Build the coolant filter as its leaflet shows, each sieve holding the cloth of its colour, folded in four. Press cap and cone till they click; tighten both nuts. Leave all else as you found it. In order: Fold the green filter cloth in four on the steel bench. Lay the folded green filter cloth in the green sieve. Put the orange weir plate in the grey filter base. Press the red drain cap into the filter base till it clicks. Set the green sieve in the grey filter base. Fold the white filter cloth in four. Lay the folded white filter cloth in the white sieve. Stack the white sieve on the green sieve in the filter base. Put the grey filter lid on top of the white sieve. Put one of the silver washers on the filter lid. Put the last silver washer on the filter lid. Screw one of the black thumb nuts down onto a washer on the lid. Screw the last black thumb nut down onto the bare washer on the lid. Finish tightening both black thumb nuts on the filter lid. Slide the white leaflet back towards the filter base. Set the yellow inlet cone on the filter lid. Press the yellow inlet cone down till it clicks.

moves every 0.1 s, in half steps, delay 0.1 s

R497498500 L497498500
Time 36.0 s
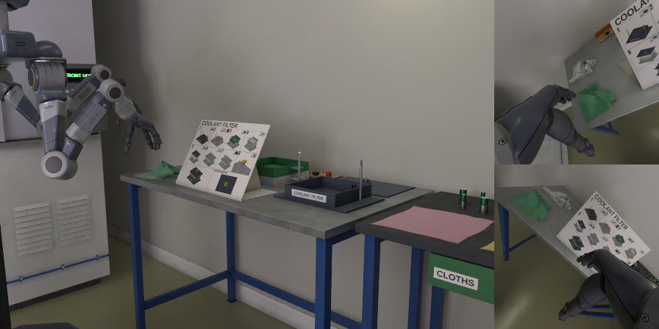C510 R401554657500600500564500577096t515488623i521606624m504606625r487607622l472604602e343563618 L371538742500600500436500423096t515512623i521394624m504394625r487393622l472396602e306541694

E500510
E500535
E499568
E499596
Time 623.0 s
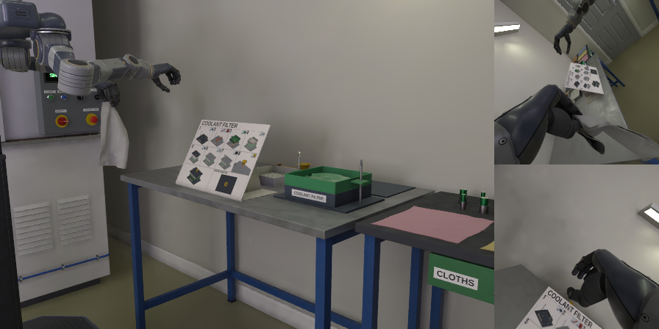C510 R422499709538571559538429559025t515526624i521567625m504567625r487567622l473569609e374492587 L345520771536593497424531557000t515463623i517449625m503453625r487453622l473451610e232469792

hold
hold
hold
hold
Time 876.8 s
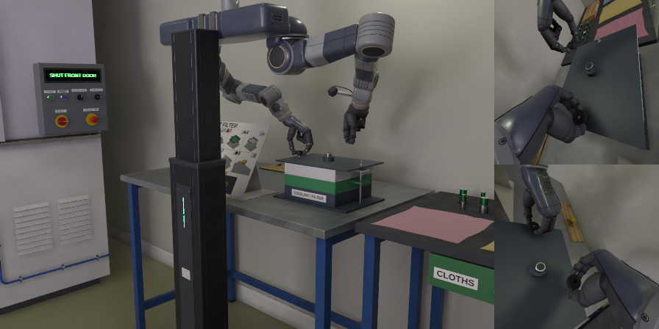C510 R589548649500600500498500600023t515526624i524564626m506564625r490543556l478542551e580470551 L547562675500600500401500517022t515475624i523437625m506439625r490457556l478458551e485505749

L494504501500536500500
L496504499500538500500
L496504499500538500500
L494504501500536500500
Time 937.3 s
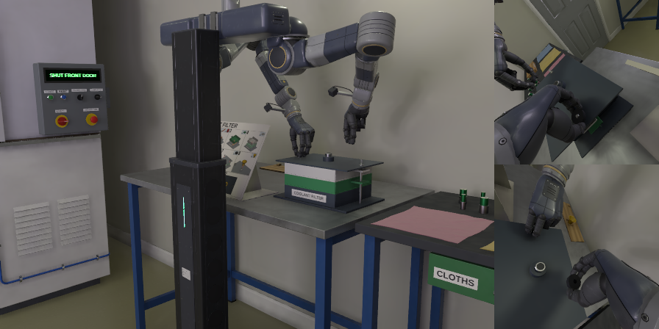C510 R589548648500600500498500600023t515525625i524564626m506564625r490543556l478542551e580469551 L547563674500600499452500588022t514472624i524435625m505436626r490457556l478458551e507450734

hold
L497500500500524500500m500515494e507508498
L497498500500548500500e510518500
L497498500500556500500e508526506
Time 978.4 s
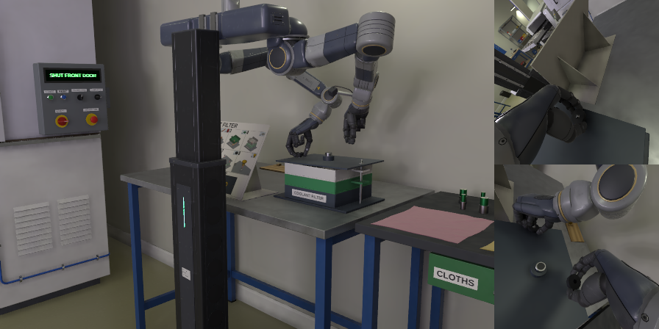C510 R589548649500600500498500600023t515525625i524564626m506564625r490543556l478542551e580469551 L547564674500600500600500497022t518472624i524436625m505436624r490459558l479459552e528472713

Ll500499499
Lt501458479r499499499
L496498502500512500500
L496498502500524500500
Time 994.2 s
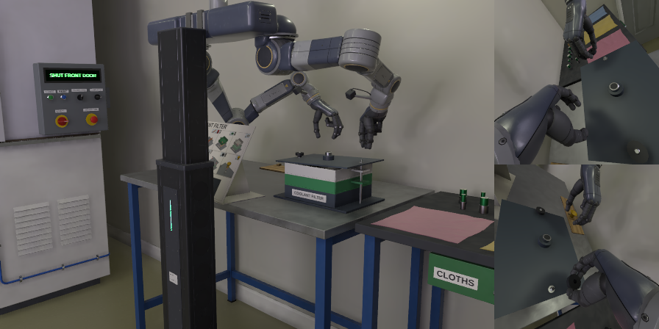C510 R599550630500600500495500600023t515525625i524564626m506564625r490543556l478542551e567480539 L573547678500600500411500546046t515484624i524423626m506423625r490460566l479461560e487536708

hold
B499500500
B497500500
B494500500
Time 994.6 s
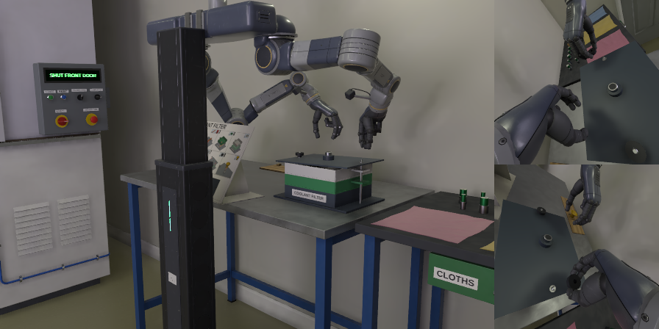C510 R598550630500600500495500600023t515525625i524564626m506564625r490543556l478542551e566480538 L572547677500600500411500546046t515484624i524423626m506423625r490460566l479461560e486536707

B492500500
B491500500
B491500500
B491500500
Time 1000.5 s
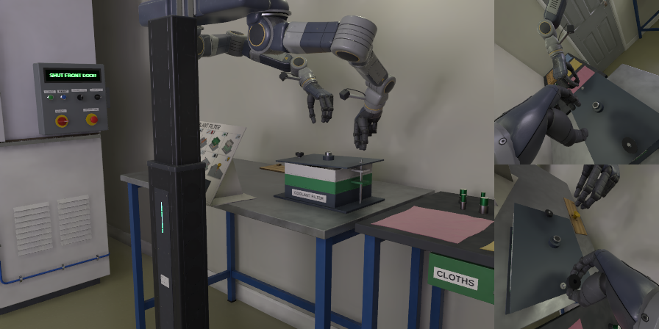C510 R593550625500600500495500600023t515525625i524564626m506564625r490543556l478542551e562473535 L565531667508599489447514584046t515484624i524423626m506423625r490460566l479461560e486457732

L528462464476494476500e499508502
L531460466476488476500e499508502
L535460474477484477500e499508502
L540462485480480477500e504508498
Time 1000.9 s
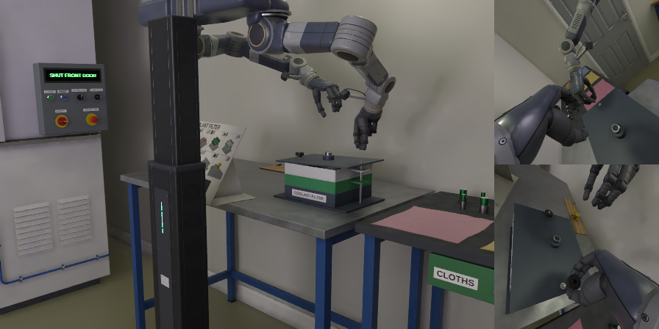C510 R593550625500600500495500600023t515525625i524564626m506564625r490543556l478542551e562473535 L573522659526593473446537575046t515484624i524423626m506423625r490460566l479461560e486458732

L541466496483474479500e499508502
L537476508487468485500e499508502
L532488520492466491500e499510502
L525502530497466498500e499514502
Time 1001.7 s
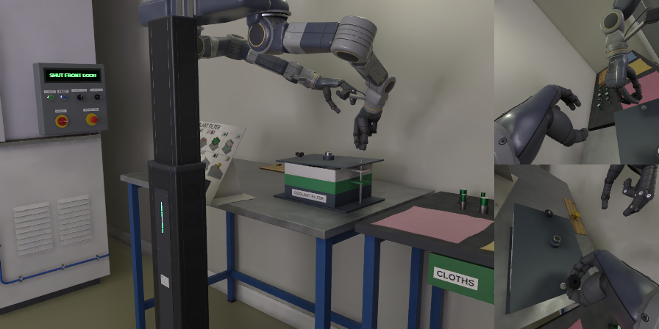C510 R593550625500600500495500600023t515525625i524564626m506564625r490543556l478542551e562473535 L586522668544589486420546539046t515484624i524423626m506423625r490460566l479461560e486461732

Re503500502 L471550528509478527500e504506498
Re503500502 L463550522509484530500e504504498
Re503498502 L456548514508490532500e505504497
Re503500502 L454544507507494531500e505502497
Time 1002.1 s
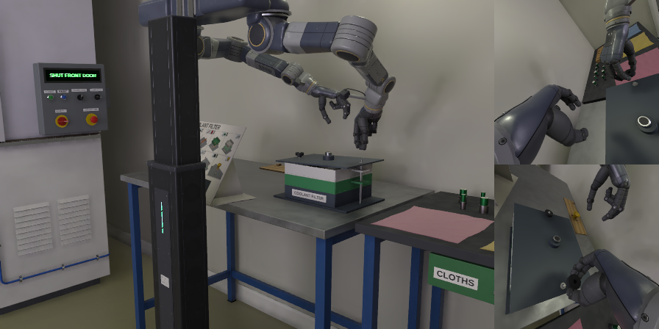C510 R593550625500600500495500600023t515525625i524564626m506564625r490543556l478542551e562473535 L580532673527596496409527531046t515484624i524423626m506423625r490460566l479461560e486463732

Re502502501 L455536503505496529500e505500497
L456528498503498525500e507500495
L462522496504500521500e504502498
L470516497502500517500e504504498
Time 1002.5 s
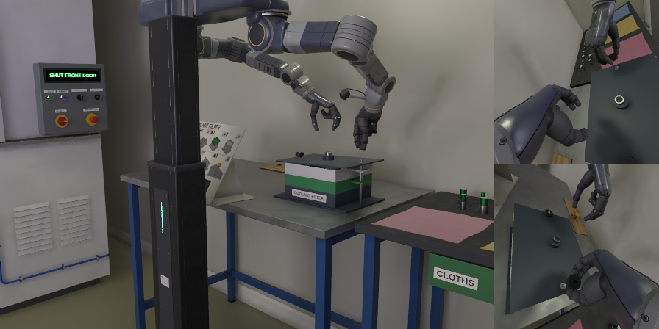C510 R593550625500600500495500600023t515525625i524564626m506564625r490543556l478542551e562473535 L569540674505600500404505529046t515484624i524423626m506423625r490460566l479461560e486464732

L480510497500500510500
L488504499
hold
L497498500500500500500
L497498500
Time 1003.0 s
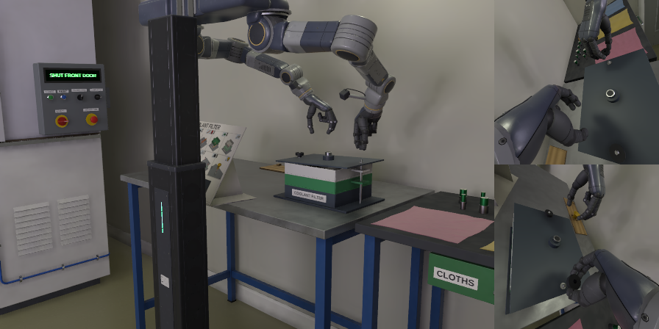C510 R593550625500600500495500600023t515525625i524564626m506564625r490543556l478542551e562473535 L566542674500600500404500529046t515484624i524423626m506423625r490460566l479461560e486464732

hold
L494500501500508500500i500499500m500499500
L490502500500524500500
L486504502500532500500
L488504503500534500500
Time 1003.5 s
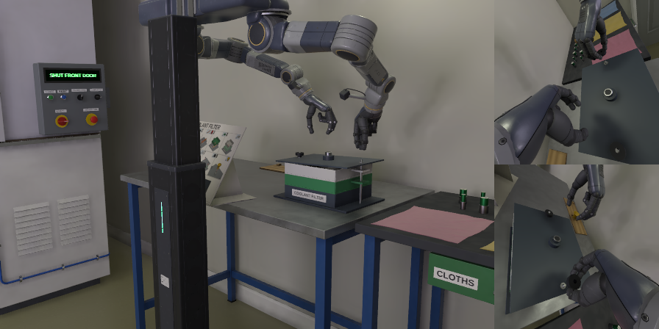C510 R593550625500600500495500600023t515525625i524564626m506564625r490543556l478542551e562473535 L566542673500600500407500537047t515484624i524423626m506422625r490460566l479461560e486464732

L489504501500536500500
L487504500500536500500
L487504500500536500500
L488504503500536500500e496536499
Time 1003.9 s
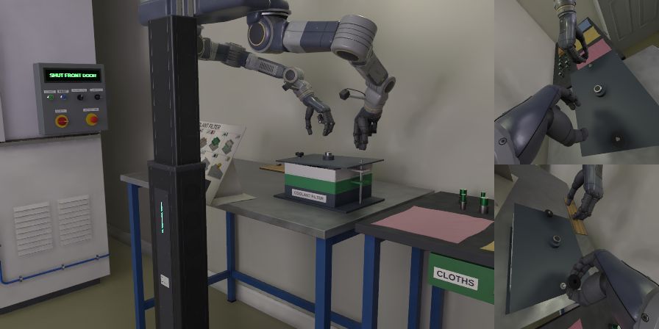C510 R593550625500600500495500600023t515525625i524564626m506564625r490543556l478542551e562473535 L564543674500600500420500560047t515484624i524422626m506422625r490460566l479461560e483470734

L486504502500536500500e496528499
L487504500500536497500e502532494
L487504500498536499500e503528492
L487504500500536500500
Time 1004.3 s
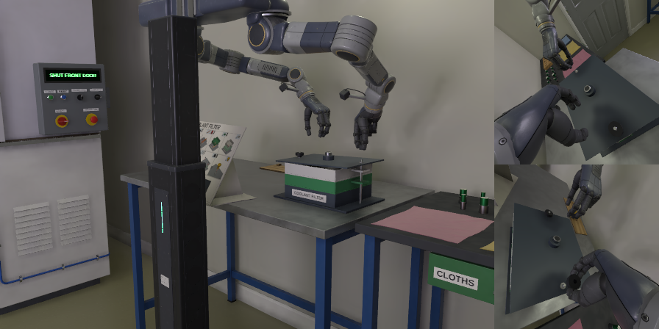C510 R593550625500600500495500600023t515525625i524564626m506564625r490543556l478542551e562473535 L562545674500600500439500579047t515484624i524422626m506422625r490460566l479461560e482477734

L487504500500536500500
L489506501500536500500
L488506503500534500500
L486504502501534498500
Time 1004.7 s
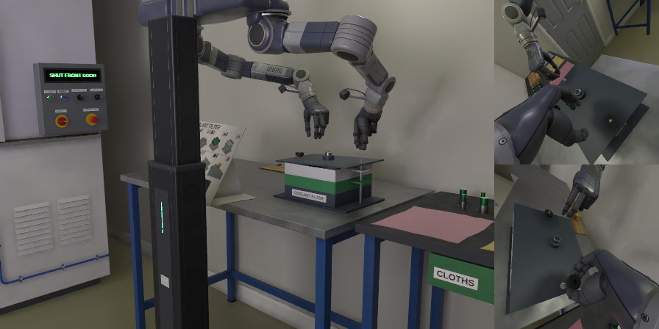C510 R593550625500600500495500600023t515525625i524564626m506564625r490543556l478542551e562473535 L560546674500600499463500593047t515484624i524422626m506422625r490460566l479461560e484481731

L486504502501536498500e521500486
L487504500500536500500
L492502501500526500500
L494502501500512500500
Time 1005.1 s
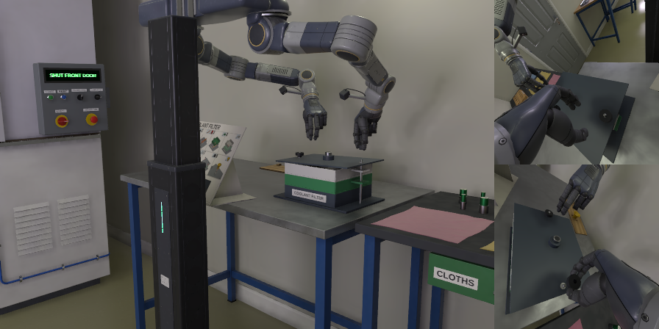C510 R593550625500600500495500600023t515525625i524564626m506564625r490543556l478542551e562473535 L557547675500600500490500599047t515484624i524422626m506422625r490460566l479461560e487482729

hold
hold
hold
L493500499502514501500
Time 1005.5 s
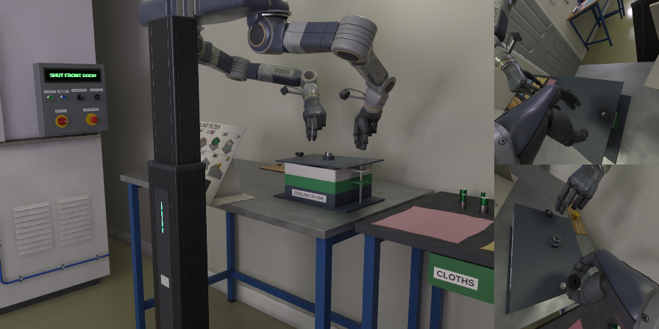C510 R593550625500600500495500600023t515525625i524564626m506564625r490543556l478542551e562473535 L557547675500600500495500600047t515484624i524422626m506422625r490460566l479461560e488483728

L490504500502530501500
L488506499500534500500
L487506500500534500500
L487504500500534500500
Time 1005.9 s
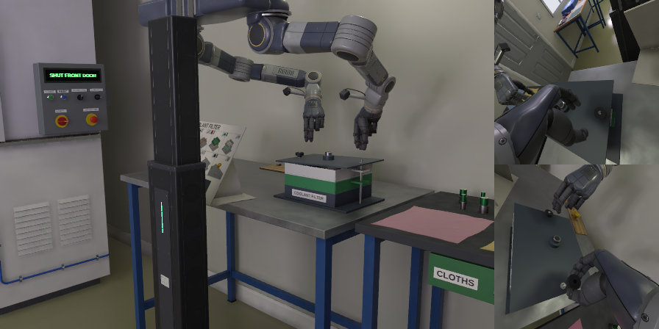C510 R593550625500600500495500600023t515525625i524564626m506564625r490543556l478542551e562473535 L555549675500600500516500599047t515484624i524422626m506422625r490460566l479461560e492484725

L487504500500534500500e524494478
L487504500500534500500e526492477
L487504500500534500500e524496476
L487506500500534500500e521498476
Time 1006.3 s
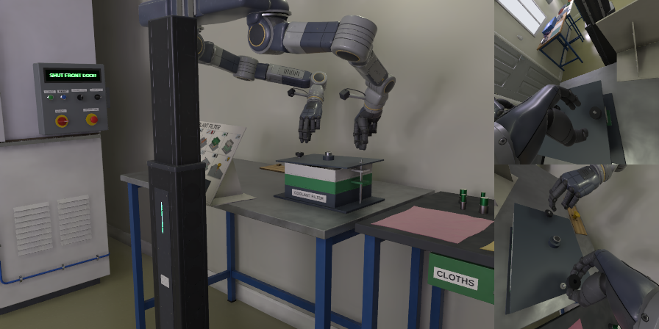C510 R593550625500600500495500600023t515525625i524564626m506564625r490543556l478542551e562473535 L553550675500600500544500590047t515484624i524422626m506422625r490460566l479461560e498483719

L487506500500534500500e521498476
L487506500500534500500e521498476
L487506500500534500500e523498474
L489504501500534500500
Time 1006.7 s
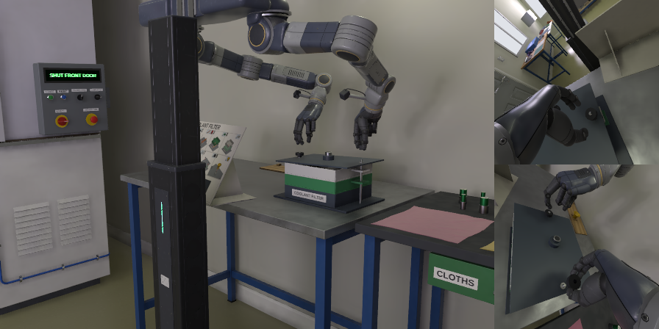C510 R593550625500600500495500600023t515525625i524564626m506564625r490543556l478542551e562473535 L551551675500600499563501578047t515484624i524422626m506422625r490460566l479461560e501482716

L489504501501534498500
L487506500501532498500
L487506500502532501500
L487504500502534501500
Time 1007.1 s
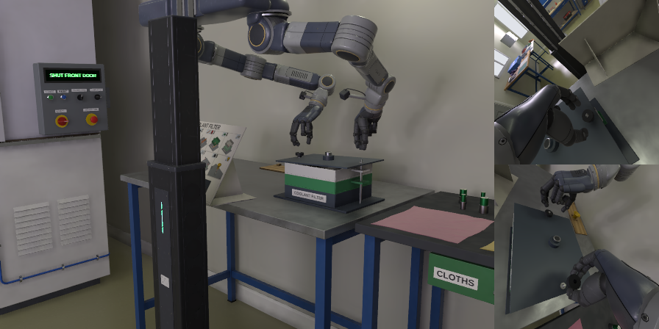C510 R593550625500600500495500600023t515525625i524564626m506564625r490543556l478542551e562473535 L550553675500600500581500559047t515484624i524422626m506422625r490460566l479461560e504482712

L487504500500534500500
L487506500500534500500e512492481
L488506499500532500500e513492480
L493502499500520500500
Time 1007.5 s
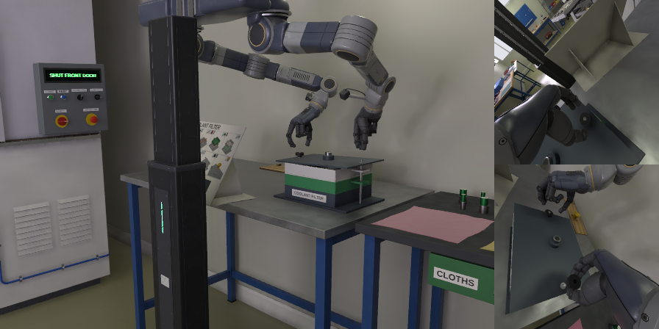C510 R593550625500600500495500600023t515525625i524564626m506564625r490543556l478542551e562473535 L547554675500600500593500536047t515484624i524422626m506422625r490460566l479461560e507481708

hold
hold
hold
L496516499
L496532499
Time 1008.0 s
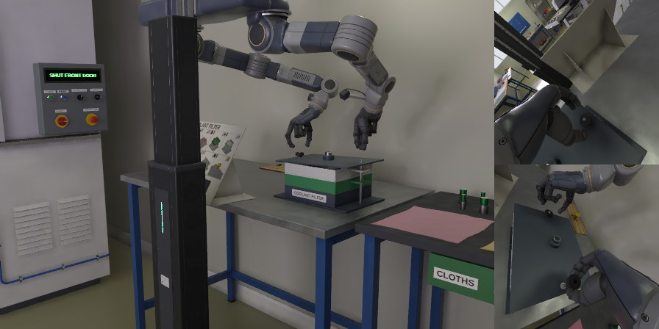C510 R593550625500600500495500600023t515525625i524564626m506564625r490543556l478542551e562473535 L547555675500600500595500531047t515484624i524422626m506422625r490460566l479461560e508482706

L496540499
L496536499
L496522499
hold
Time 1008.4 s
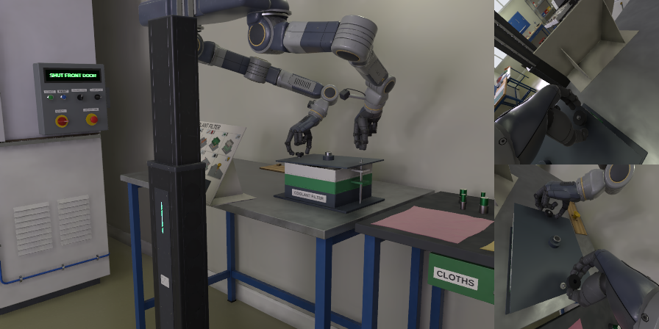C510 R593550625500600500495500600023t515525625i524564626m506564625r490543556l478542551e562473535 L547562675499600500595501531047t515484624i524422626m506422625r490460566l479461560e508486703

hold
hold
L497498500
Lt500496500i500505500m500504500
Lt500495500m500505500
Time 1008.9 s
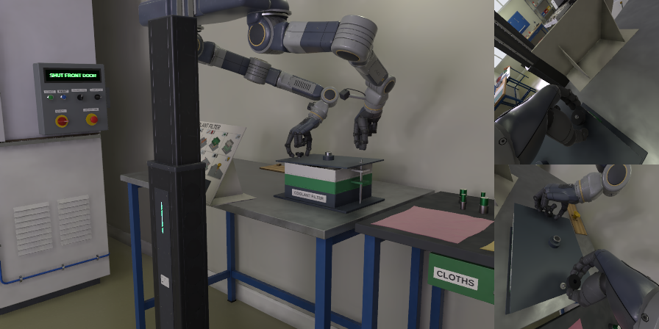C510 R593550625500600500495500600023t515525625i524564626m506564625r490543556l478542551e562473535 L547563675500600500595500531047t515484624i524422626m506422625r490460566l479461560e508486703

Lt500495500i500505500m500505500
Lt500495500i500506500m500505500
Lt500496500i500506500m500505500
Lt500496500i500506500m500505500
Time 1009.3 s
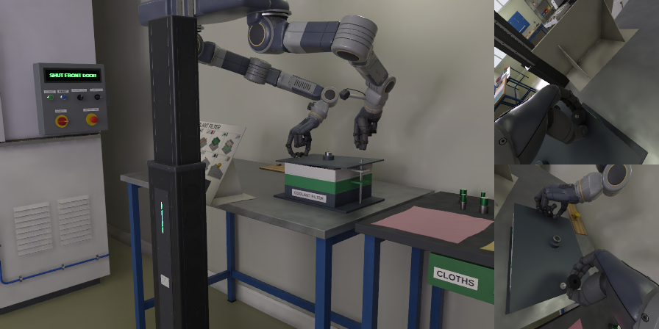C510 R593550625500600500495500600023t515525625i524564626m506564625r490543556l478542551e562473535 L547563675500600500595500531034t515478624i524430626m506429625r490460566l479461560e508486703

Lt500496500i500506500m500505500
Lt500496500i500506500m500505500
Lt500495500i500501500m500501500
Lt501492498i499505498m500504498
Lt502476492i498513495m499511495r500500498l500500498
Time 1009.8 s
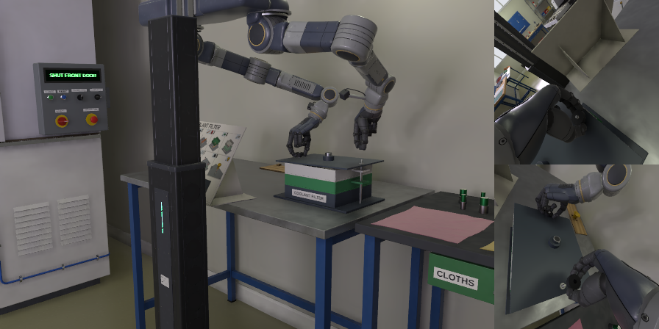C510 R593550625500600500495500600023t515525625i524564626m506564625r490543556l478542551e562473535 L547563675500600500595500531026t515474625i524434626m506433626r490460566l479461560e508486703

Lt504463484i497520492m499519491r500500497
Lt505461482i497522492m499520491l501500497
Lt505461482i496522492m500520491r500500497
Lr500500497l501499497
hold
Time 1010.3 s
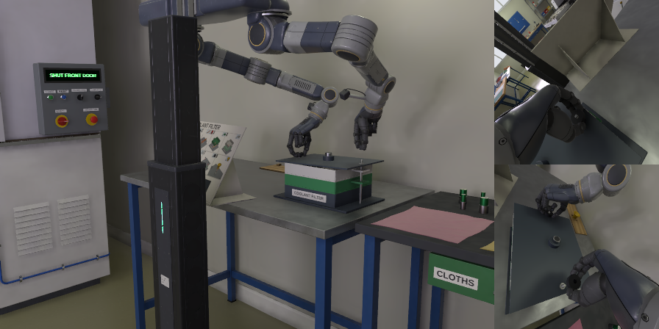C510 R593550625500600500495500600023t515525625i524564626m506564625r490543556l478542551e562473535 L547563675500600500595500531022t514472624i524436625m506434625r490460562l479461557e508486703

Lr500500497l500500498
L497498500500498500500l500500498
L497498500500488500500i497523491r500499497l500500498
L496498499500478500500
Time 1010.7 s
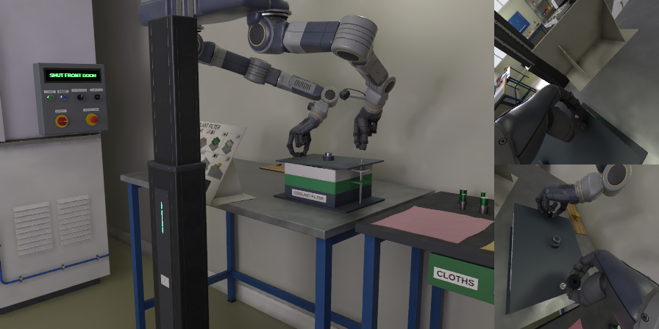C510 R593550625500600500495500600023t515525625i524564626m506564625r490543556l478542551e562473535 L547563675499600500595500531022t514472624i523435626m507434625r490460560l479461554e508486703

L496498499498474499500t506461482l500499498e491500518
L496498499498474499500t506468486i497519493m498517493r499499498
L497498500501484498500t507468487
Lt509465484i497520492m498518492r500499499l500499499
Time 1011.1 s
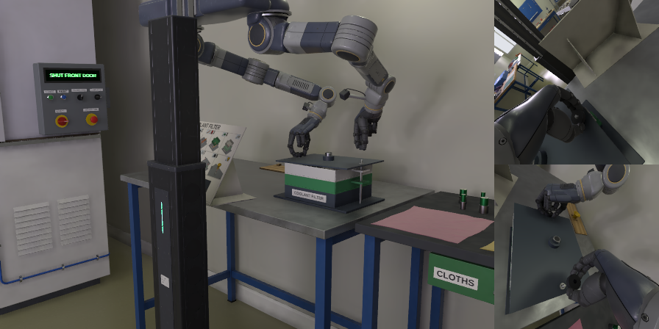C510 R593550625500600500495500600023t515525625i524564626m506564625r490543556l478542551e562473535 L547563675500600500588500548022t512472624i524436625m507434625r490459557l479460552e506486707

Lt509461482i497522492m499520491r500498499
Li496522491
Ll500499500
hold
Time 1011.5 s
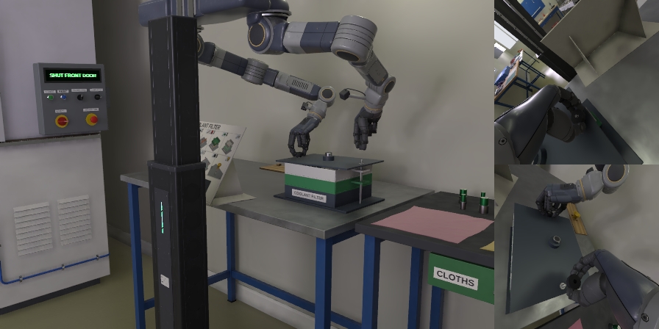C510 R593550625500600500495500600023t515525625i524564626m506564625r490543556l478542551e562473535 L547563675500600500587500550021t515472624i526437625m505435625r490457556l478459551e505487707

L497498500500494500500
L497498500500482500500
L497498500500474500500
L497498500498472499500
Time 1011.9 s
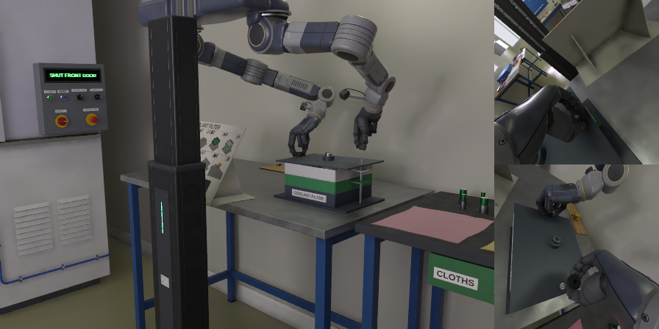C510 R593550625500600500495500600023t515525625i524564626m506564625r490543556l478542551e562473535 L547563675500600500584500555021t515472624i524436625m504435625r490457556l478458551e504487708

L497498500498474499500
hold
L498498499500496500500
Lt505461481
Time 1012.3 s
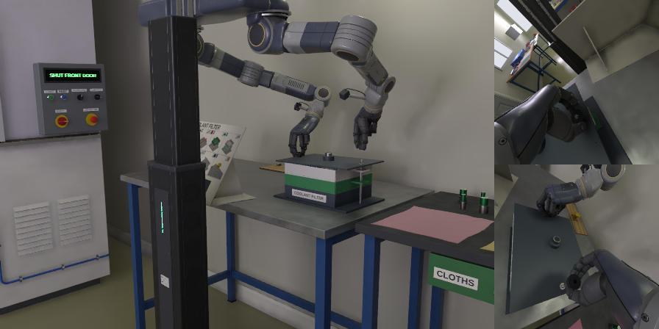C510 R593550625500600500495500600023t515525625i524564626m506564625r490543556l478542551e562473535 L547563675500600500574500568021t515472624i524436625m504435625r490457556l478458551e501488712

hold
hold
hold
Lt503462482i497523491
hold
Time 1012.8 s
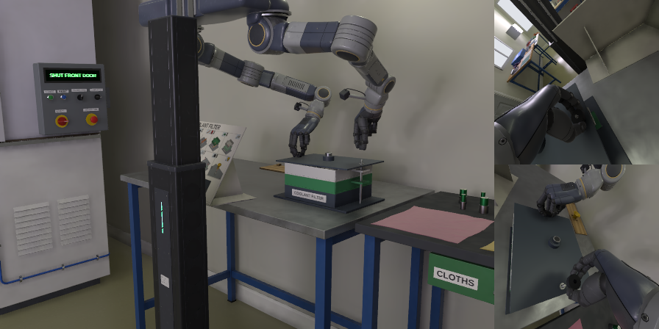C510 R593550625500600500495500600023t515525625i524564626m506564625r490543556l478542551e562473535 L547563675500600500573500568021t516471624i525436625m504435625r490457556l478458551e501488712

hold
hold
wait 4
L496498499500482500500e490498513
L496498499501462498500
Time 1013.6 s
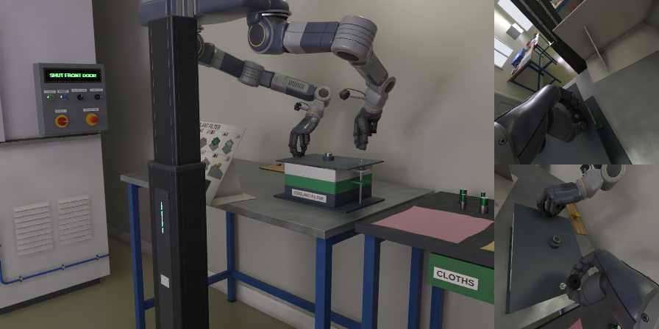C510 R593550625500600500495500600023t515525625i524564626m506564625r490543556l478542551e562473535 L547563675500600500572500569020t516472624i526437625m504435625r490457556l478458551e501488712

L496498499501454498500
L497498500500454500500
L498498499498454499500e464506533
L498498499498458499500
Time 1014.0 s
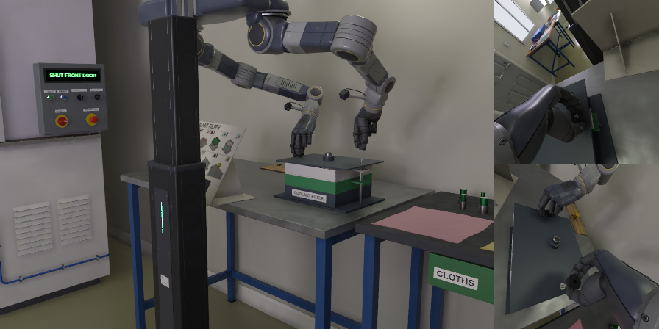C510 R593550625500600500495500600023t515525625i524564626m506564625r490543556l478542551e562473535 L547563675500600500544500590020t513471624i526438625m504435625r490457556l478458551e495490719

L498498499500474500500
hold
hold
L498498499500480500500
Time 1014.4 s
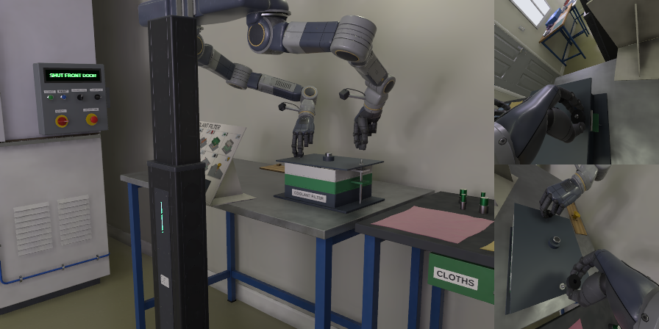C510 R593550625500600500495500600023t515525625i524564626m506564625r490543556l478542551e562473535 L547563675499600500529500596020t513471624i526438625m504435625r490457556l478458551e490491723

L498498499500462500500
L497498500500456497500t506462482i494522490m501519491e461504528
L497498500500454497500
L500498500500454500500
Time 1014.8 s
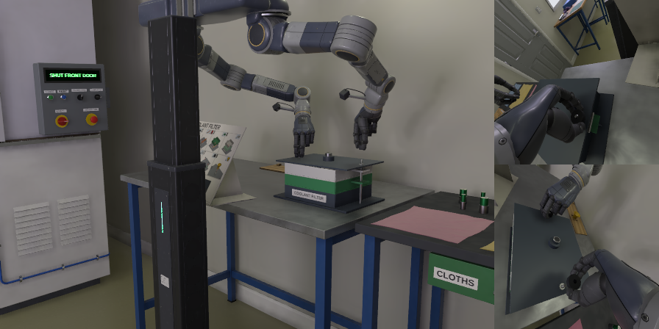C510 R593550625500600500495500600023t515525625i524564626m506564625r490543556l478542551e562473535 L547563674500600500503500600021t513472624i524437625m505434625r490457556l478458551e484492727

L502498501500456500500e470498519
L502498501501472498500
hold
hold
